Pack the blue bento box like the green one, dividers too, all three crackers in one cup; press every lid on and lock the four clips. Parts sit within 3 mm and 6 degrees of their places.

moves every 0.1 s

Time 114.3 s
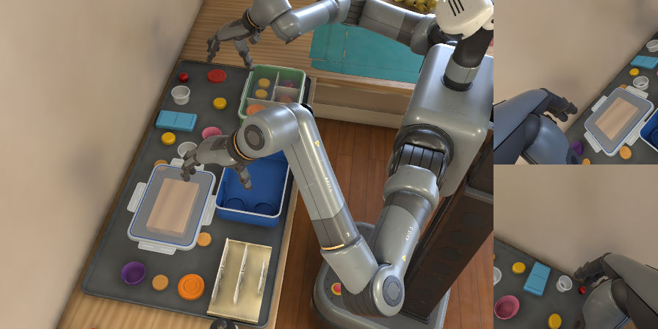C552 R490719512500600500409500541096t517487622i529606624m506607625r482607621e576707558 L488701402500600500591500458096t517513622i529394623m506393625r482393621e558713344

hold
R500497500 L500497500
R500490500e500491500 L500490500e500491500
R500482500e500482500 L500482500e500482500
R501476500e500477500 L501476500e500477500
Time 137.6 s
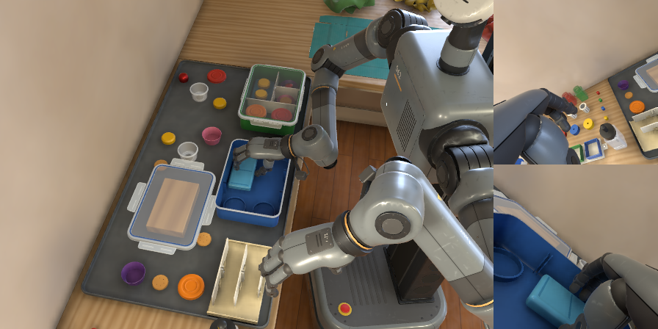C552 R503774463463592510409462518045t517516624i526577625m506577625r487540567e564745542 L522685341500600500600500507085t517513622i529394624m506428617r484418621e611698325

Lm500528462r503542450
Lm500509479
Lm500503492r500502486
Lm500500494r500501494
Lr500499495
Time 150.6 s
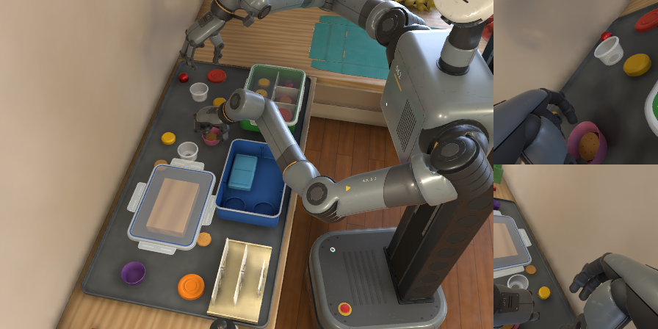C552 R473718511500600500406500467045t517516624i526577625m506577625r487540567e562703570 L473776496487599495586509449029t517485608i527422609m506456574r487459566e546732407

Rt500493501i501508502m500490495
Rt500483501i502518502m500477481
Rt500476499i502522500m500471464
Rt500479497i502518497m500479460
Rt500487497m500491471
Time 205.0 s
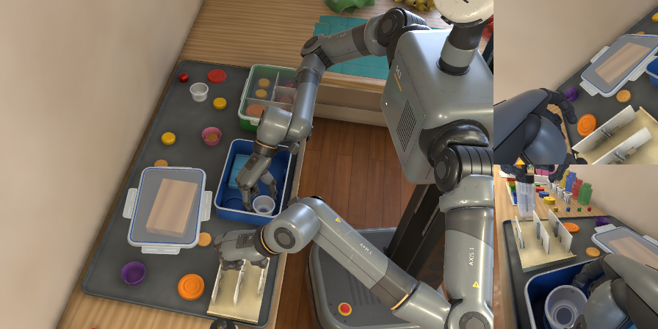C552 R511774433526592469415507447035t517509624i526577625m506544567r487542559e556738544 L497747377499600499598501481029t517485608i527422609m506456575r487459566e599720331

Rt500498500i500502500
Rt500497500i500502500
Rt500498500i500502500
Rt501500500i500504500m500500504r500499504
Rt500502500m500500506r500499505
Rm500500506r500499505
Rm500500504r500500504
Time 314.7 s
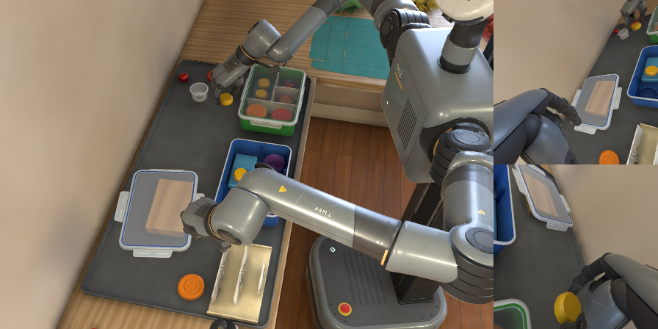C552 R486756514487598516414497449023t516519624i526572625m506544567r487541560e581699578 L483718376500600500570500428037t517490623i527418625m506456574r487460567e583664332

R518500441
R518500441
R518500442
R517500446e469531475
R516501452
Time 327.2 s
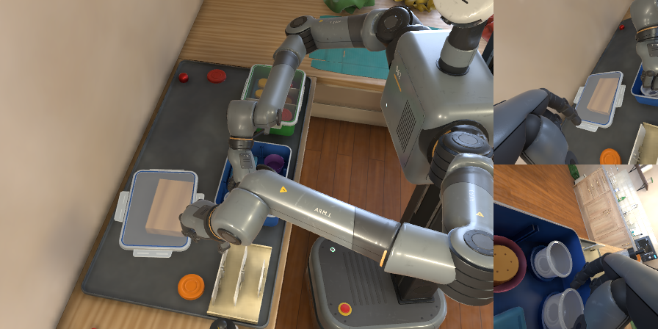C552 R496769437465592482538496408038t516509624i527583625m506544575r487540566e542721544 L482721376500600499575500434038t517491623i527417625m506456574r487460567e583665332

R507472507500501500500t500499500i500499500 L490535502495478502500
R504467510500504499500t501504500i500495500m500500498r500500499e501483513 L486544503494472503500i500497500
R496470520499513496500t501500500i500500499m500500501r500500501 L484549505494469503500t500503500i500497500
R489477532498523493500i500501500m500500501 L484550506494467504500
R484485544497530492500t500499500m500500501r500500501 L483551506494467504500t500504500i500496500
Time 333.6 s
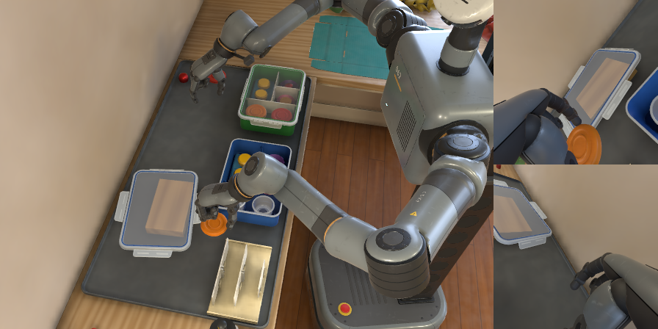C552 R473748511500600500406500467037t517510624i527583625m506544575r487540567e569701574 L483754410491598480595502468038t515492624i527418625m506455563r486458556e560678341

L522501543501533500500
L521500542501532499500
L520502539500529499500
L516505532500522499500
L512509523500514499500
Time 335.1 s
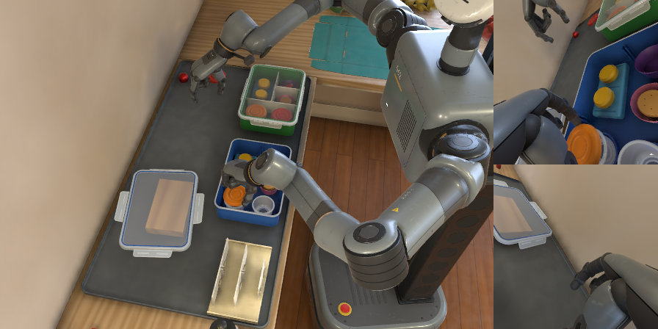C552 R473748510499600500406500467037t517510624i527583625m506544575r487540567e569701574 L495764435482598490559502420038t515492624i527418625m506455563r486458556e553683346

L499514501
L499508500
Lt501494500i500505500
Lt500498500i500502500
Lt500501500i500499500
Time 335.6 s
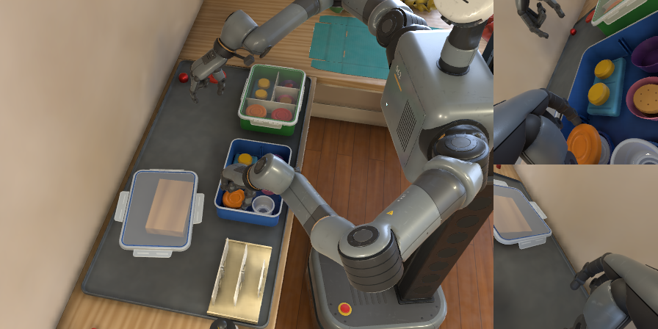C552 R473748511500600500406500467037t517510624i527583625m506544575r487540567e569701574 L494769436482598490559502420040t515493623i527417625m506455563r486458556e552686347

Lt500502500i500499500
Lt500502500i500498500
Lt500502500i500498500
Lt500502500i500498500
Lt501500500i500497500m500501505r500501504
L500499500m500502507r500501505
L500493500m500502507r500501505
L501489501t501498500i500502500m500500507r500501507
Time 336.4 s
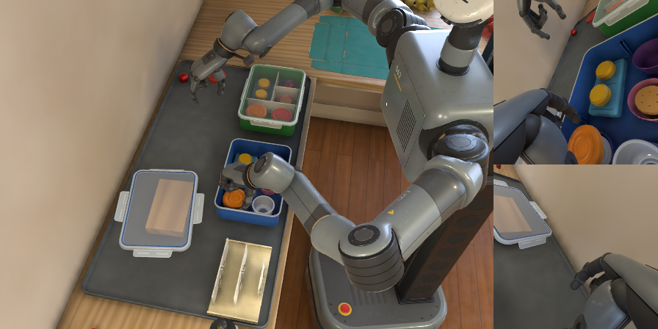C552 R473748511500600500406500467037t517510624i527583625m506544575r487540567e569701574 L494767436482598490559503420043t516495623i527413625m506457571r487459562e552685347

L501491500500499499500t501498500i500503500
L499496499501499498500t501495500i500506500m500499500r500500501
L498499499502499497500t501497500i500503500m500499501r500500501
L498500499502498497500i500503500
L498500499502498497500t500494500i499506500m500500499r500500499
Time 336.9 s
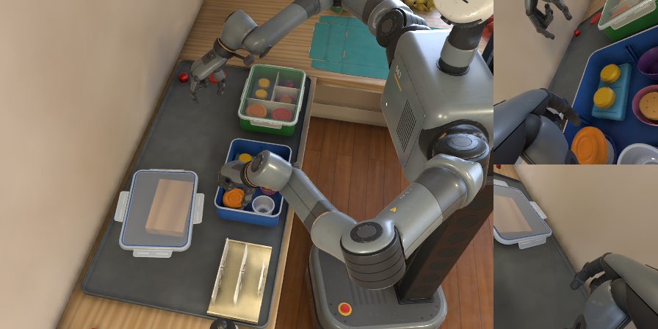C552 R473748511500600500406500467037t517510624i527583625m506544575r487540567e569701574 L494765436486599492561502421036t517490623i527419625m506456574r487460566e553683347

L499499499502498497500t500497500i500505500m500500501r500500501
L499499498502498497500t500497500
L498500499502498497500t500497500i500504500
L498500499502498497500
L499500499502499497500t500496500i500505500
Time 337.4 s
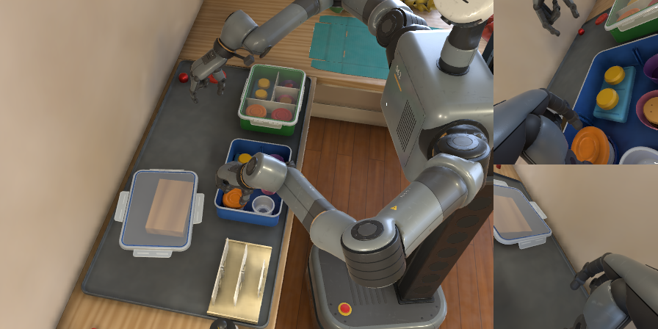C552 R473748511500600500406500467037t517510624i527583625m506544575r487540567e569701574 L493765435492600495564501423027t517485624i526426625m506456575r487460567e553682347

L498500498502499497500t500496500
L498500498502498497500t500496500i500505500
L498499499502498497500t500496500
L499499499501498497500t500496500i500505500
L499500499501498497500t500496500
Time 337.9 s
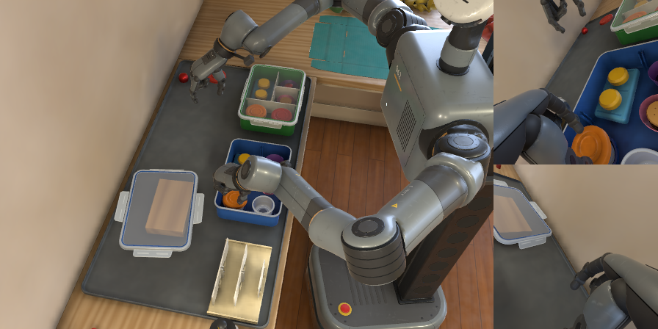C552 R473748511500600500406500467037t517510624i527583625m506544575r487540567e569701574 L493765435498600498567500426018t517479624i525432625m506456575r487460567e552680347

L499501499502499497500t500496500i500505500
L499502500t500496500
L500504500t500496500
L501508498t500496500
L502511497t499495500
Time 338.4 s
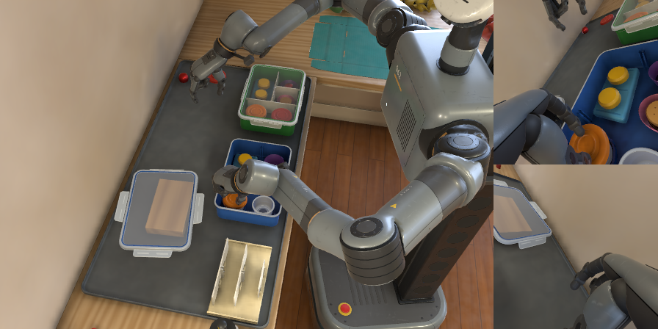C552 R473748511499600500406500467037t517510624i527583625m506544575r487540567e569701574 L492767435500600500567500426011t517474624i525436625m506456575r487460567e552681347

L502513495t500497499i500504499m500500499r500500499
L503518494t500493498i499508497m500500497r500500497
L503519494t500493498i499509497
L502516495m500500497r500500498
R497502499500500499500 L498509500t501499501i500500501m500500499
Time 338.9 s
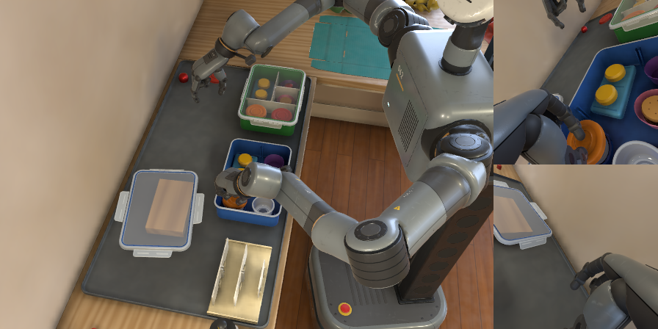C552 R474748510499600500406499467037t517510624i527583625m506544575r487540567e568701574 L494768433500600500567500426001t517467621i524444622m506456571r487460564e553682347

L495501504t500503502i500495502m500500502r500500502e497497503
R497501501 L496494504t500504502i501491502m500500503r500500503e498493503
L498488502t500504502m500500503
L500489500
Lt500501500
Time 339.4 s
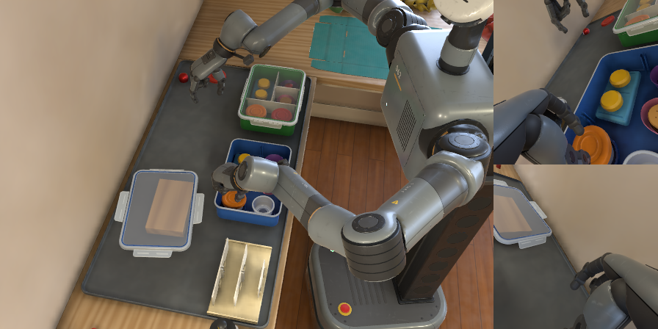C552 R473748511500600500406500467037t517510624i527583625m506544575r487540567e568701573 L492764435500600500567500426010t517473624i525435625m506456575r487460567e552679348

hold
hold
hold
hold
R501502510498501500500t500499500i500501500 L501490500
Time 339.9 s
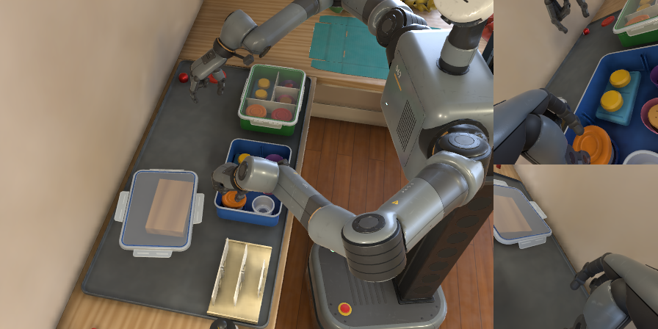C552 R473748511500600500406500467037t517510624i527583625m506544575r487540567e568701573 L492764434500600500567500426010t517472623i525435625m506456575r487460567e552679348

R501505523497502499500t499497500i500503500 L500480498
R500509539494503498500t500497500 L499476491
R501512550492504497500t500497500i500503500 L497477481499499500500
R501513558491505497500t500498500 L495475468
R501513560491506497500t500497500i500503500 L494471458
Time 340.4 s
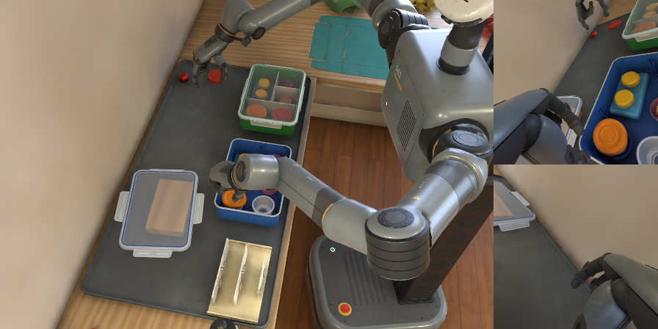C552 R473754535504599486403500474043t517506624i527587625m506544575r487540567e578694578 L491751424500600500568500427010t517472623i525435625m506456575r487460567e559669344

R501513561491506496500t500497500 L493468453500499500500
R501514562491505496500t500496500i500503500 L492467452
R501515562491505496500i500503500 L492466452
R501517560491506496500t500497500i500503500 L492466452
R501520551492505497500 L492467452499499499500
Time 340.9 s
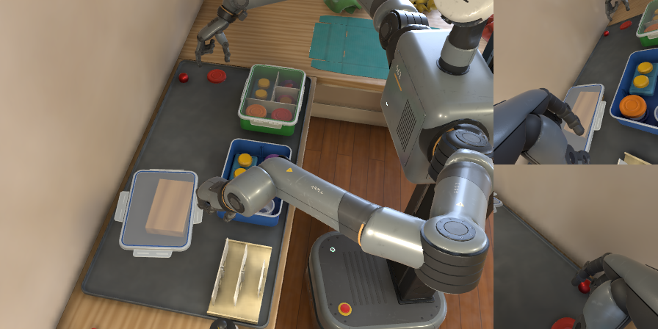C552 R474761565508595470401503483049t517502624i528591625m506544575r487540567e581697578 L487735401499600500569501427010t517472623i525435625m506456575r487460567e575663336

R501523540494504497500 L492468452e520495494
R501523522496503498500 L493469454500499499500e515495497
R502522507 L493472460
R501513501 L495479469
L497485478
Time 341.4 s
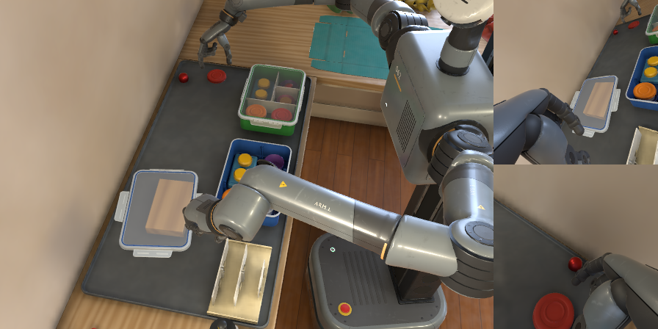C552 R474772575509593463401505487050t517501624i528591625m506544575r487540567e577706576 L483719378500600500570500428010t517472623i525435625m506456575r487460567e583662334

L498493489
L499498497
hold
hold
R500505497t500501500
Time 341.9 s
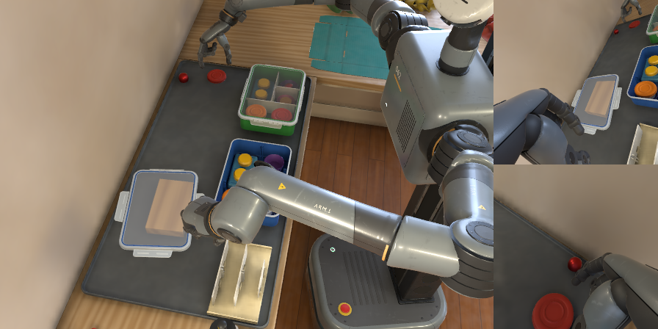C552 R474772575509593464401505487050t517501624i528591625m506544575r487540567e577706576 L483718376500600500570500428010t517472623i525435625m506456575r487460567e583662334

R500511494t500502500i500497500m500500499r500500499
R501514493t500500499i500499500m500500499
R501514494t500501500i500498500
R501513495t500504500i499495500m500500498r500500498
R501511496t500502500i500499500m500500501r500500501
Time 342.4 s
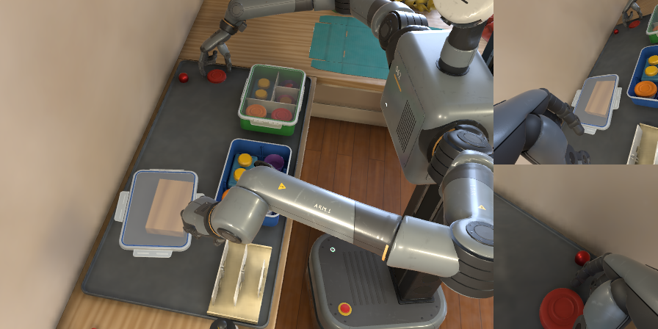C552 R475779572509593464401505487045t517504624i527587625m506544573r487540565e577709575 L483718376500600500570500428010t517472623i525435625m506456575r487460567e583662334

R501506498t500500499i500501500m500500501r500500501
Rt500499500
Rt500499500i500503500
hold
Rt500503500i500498500
R500503500t500505500i500496500
R500504500
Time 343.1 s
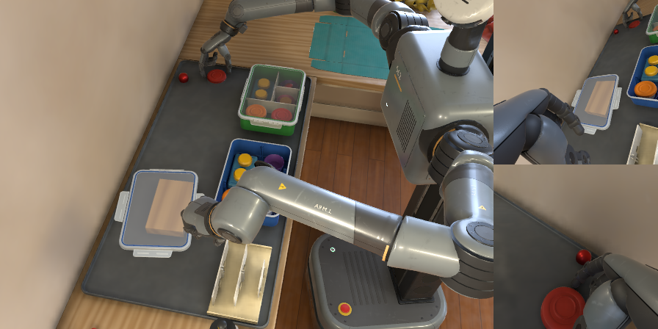C552 R475779572509593464401504487045t517504623i527588625m506544575r487540567e577710575 L483718376500600500570500428010t517472623i525435625m506456575r487460567e583662334

Rt500505500i500495500
R501505500
R501506500i500495500
Rt500504500i500495500
hold
Ri500495500
Rt499505500
Ri499495500
Rt499500500i499495500
hold
Rt500501500i500498500
Rt500506500i500495500m500500499r500500499
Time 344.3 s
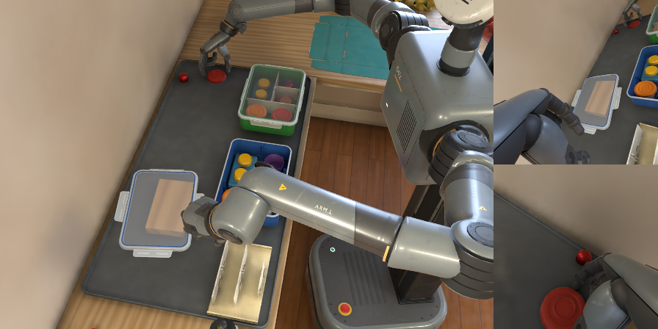C552 R474779572509593464401504487041t517506623i527584625m506544575r487540567e577710575 L483718376500600500570500428010t517472623i525435625m506456575r487460567e583662334

R502507500t500509501i499492500m500500497r500500497
hold
Rt500509500m500500497r500500497
R501506499m500500497r500500497
hold
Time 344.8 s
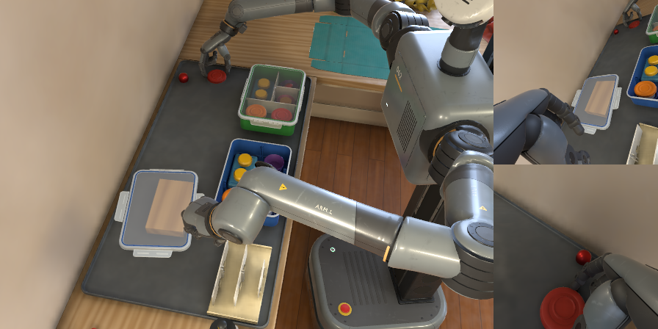C552 R474779572509593464401504487039t517508624i527582625m506544570r487541562e577710575 L483718376500600500570500428010t517472623i525435625m506456575r487460567e583662334

Ri500493500m500500497r500500497
R501506500
Ri499492499m500500497r500500497
hold
Rt499509500m500500497r500501498
R501505500
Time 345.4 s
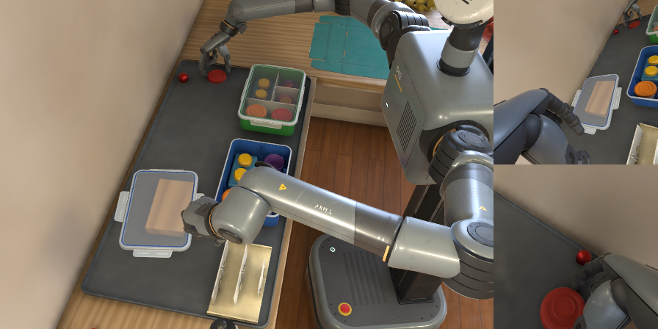C552 R474779572509593464401504487039t517507624i527582625m506544565r487541558e577710575 L483718376500600500570500428010t517472623i525435625m506456575r487460567e583662334

R500497503
R500487505m500501498r500501499
R499479504
R500478500500499501500
R503477487500498501500t502508500r500501499
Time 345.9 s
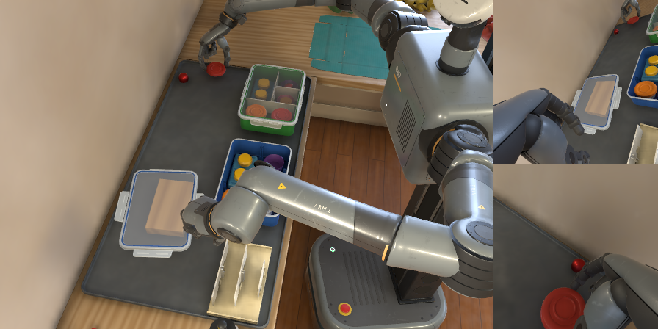C552 R474771572509593464401504486039t515508624i527582625m506545563r486542557e578707576 L483718376500600500570500428010t517472623i525435625m506456575r487460567e583662334

R507478472500498500500
R510475459500498500500
R513474450500497500500e512466506
R515478444500496499500e509469504
R516485442499496499500e505475501
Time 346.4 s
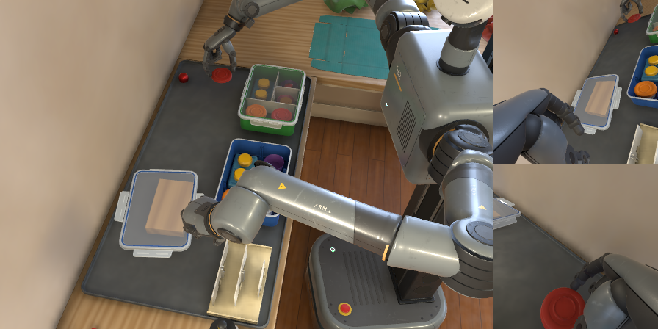C552 R481759548511593465402505481039t516508624i527582625m506545563r486543556e585692579 L483718376500600500570500428010t517472623i525435625m506456575r487460567e583661334

R515493441499496500500e502483500
R515498440500497500500e501493500
R515500440500497500500e498502500
R516501440499496500500t503508500
R515499440499496500500
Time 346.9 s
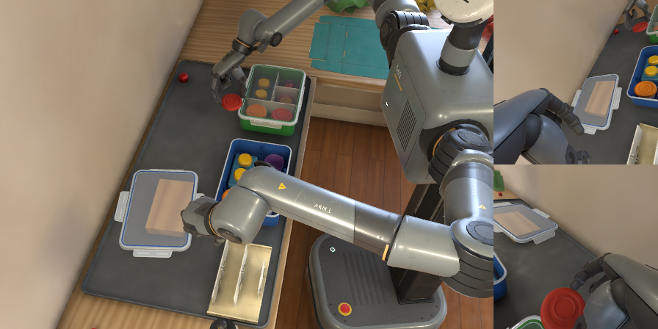C552 R489758515514593466403505474039t517508624i527582625m506545563r486543556e584689579 L483718376500600500570500428010t517472623i525435625m506456575r487460567e583661334

R516500439499497500500
R515500440499497500500
R515500440499497500500
R515500440500497500500
R515500440500497500500
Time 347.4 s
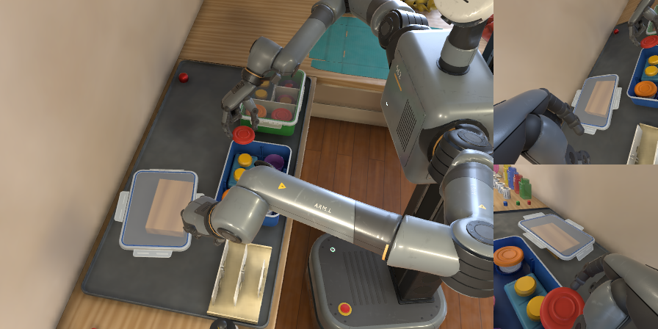C552 R498758483516593466405505469039t518508624i527582625m506545563r486543556e576707575 L483718376500600500570500428010t517472623i525435625m506456575r487460567e583661334

R515500441499497500500
R516500439499496500500
R516500440500497500500
R515500442500497501500t500509500i499492500
R513501449500497501500e473521467
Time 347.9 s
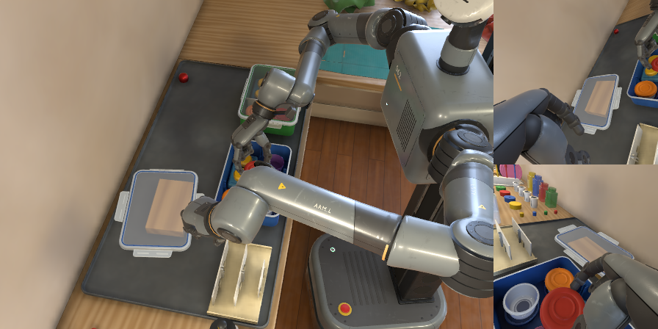C552 R506758451518593467407505463039t517508624i527582625m506545563r486543556e560726559 L483718376500600500570500428010t517472623i525435625m506456575r487460567e583661334

R511502458500497500500
R508507472
R504512486
R502510496
hold
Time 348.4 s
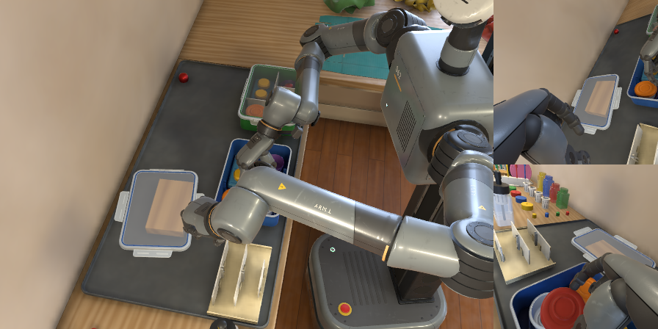C552 R509762440519593468408505461039t517508624i527582625m506545563r486543556e555732550 L483718376500600500570500428010t517472623i525435625m506456575r487460567e583662334

hold
hold
R502501492
R504503484
R504509484501500499500
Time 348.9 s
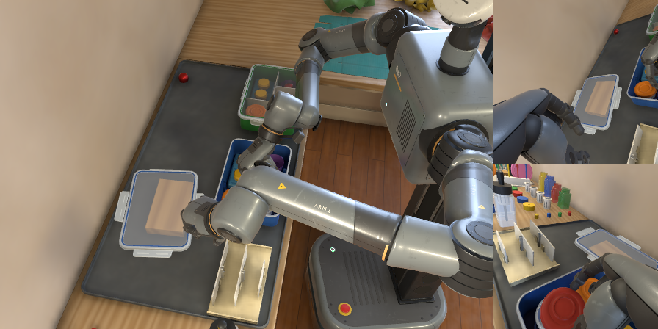C552 R510763436519593468408505461039t517508624i527582625m506545563r486543556e554734547 L483718376500600500570500428010t517472623i525435625m506456575r487460567e583662334

R502513489
R501514495500500500500
R501512499
R501508502
R502503503t501506500i499494500
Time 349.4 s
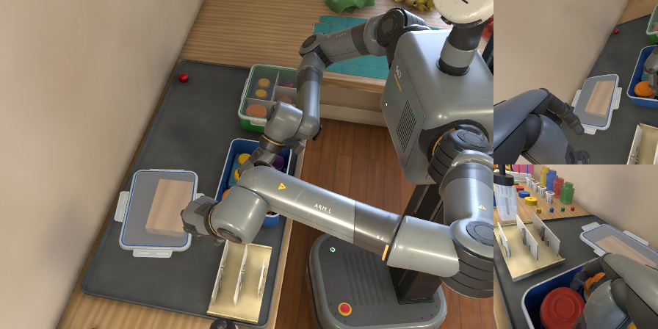C552 R511769434519593468408506461039t517508624i527582625m506545563r486543556e554737544 L483718376500600500570500428010t517472623i525435625m506456575r487460567e583662334

Rt501502500i500498500
Rt500499500i500501500
Rt500499500i500501500
Rt500498500i500502500
Rt500498500i500502500
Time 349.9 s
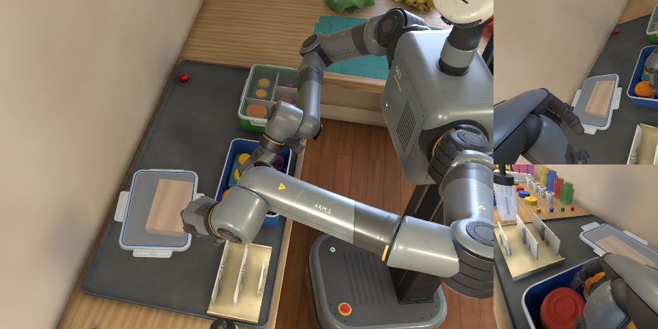C552 R511769435519593468408506461042t517506624i527584625m506545563r486543556e555737545 L483718376500600500570500428010t517472623i525435625m506456575r487460567e583662334

R500499500t500498500
R500493501t500499500i500503500m500499504r500498504
R499488501t500502500i500500499m500499512r500497511
R500491500502501501500i500497500m500499511r500498509
R501496499504501502500t500505500i499493500m500500504r500500503
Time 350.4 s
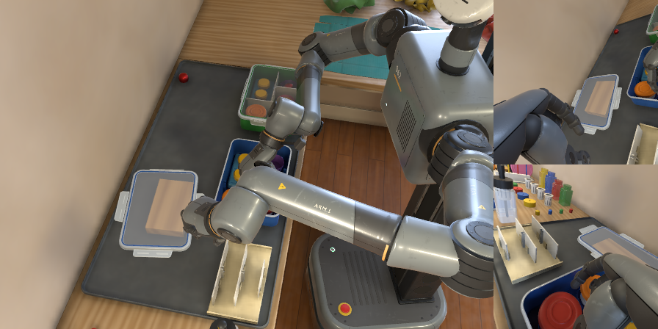C552 R511765435518593469408505462041t517506624i527585625m506543573r487540565e554736545 L483718376500600500570500428010t517472623i525435625m506456575r487460567e583662334

R502498498505501503500t500502500i500497500m500500502r500500502
R502499498506502503500t500502500i500497500
R502499498506502503500t500502500m500500502
R502499498506502503500i500496500
R501500498506502503500t500503500
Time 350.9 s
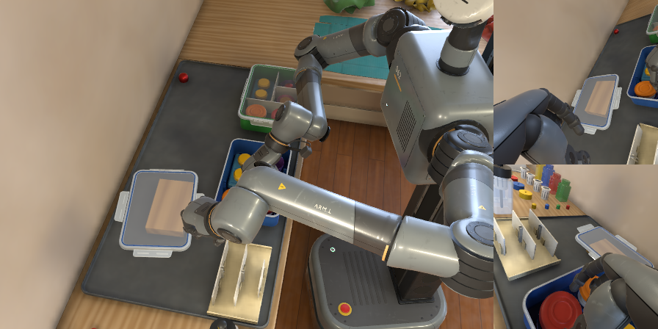C552 R511765434512597479406504466034t517510624i526579625m506543575r487540567e550736541 L483718376500600500570500428010t517472623i525435625m506456575r487460567e583662334

R501500497506502503500t500506500i500495500
R502500498506501503500t500503500
R502499498506502503500t500505500i500495500
R502499498506502503500i500496500
R501499498506502503500t500506500i500495500e492496491
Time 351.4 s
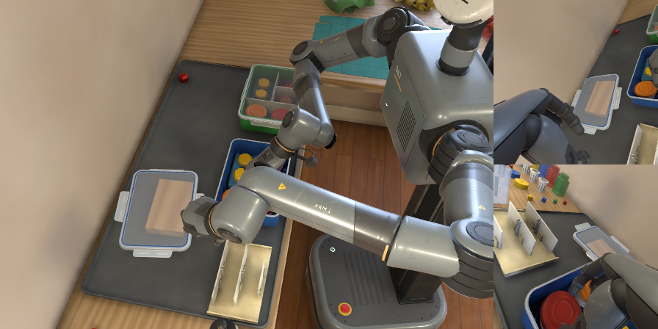C552 R512765434506599489405503469026t517516624i526573625m506543575r487540567e547735535 L483718376500600500570500428010t517472623i525435625m506456575r487460567e583662334

R501500498506501503500i500496500
R502500498505501503500t500505500i500495500
R502500498505502503500t500505500
R501500498505502503500t500505500i500495500
R501501499t500505500
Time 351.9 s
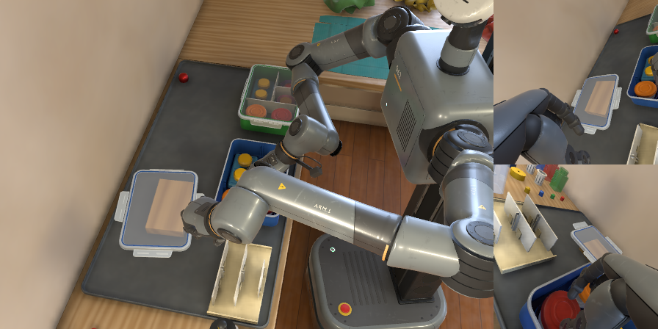C552 R512765433500600500404500472014t517524624i525565625m506543575r487540567e543734530 L483718376500600500570500428010t517472623i525435625m506456575r487460567e583661334

R501504500t500505500
R502508501t500501500
R502511501t500505499i499495499m500500498r500500499
R504513502t500503500i500499500m500501500r500501500
R505517503t500504499i500497499
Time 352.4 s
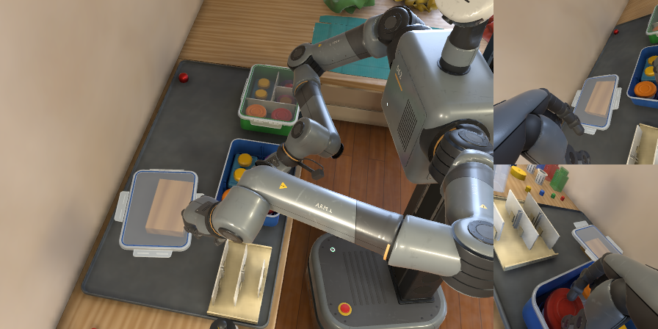C552 R513767433499600498404498472009t517529624i525564625m506544574r487541566e544735530 L483717376500600500570500428010t517472623i525435625m506456575r487460567e583661334

R504517503t500507498i499492498m500500498r500500498
Rt500507498m500499497r500500497
R499509501t500504499i499492498r500500498
R496502499t501500500i500498499m500500501r500500501
R496494499t500496501i500503500m500500503r500499503e494495496
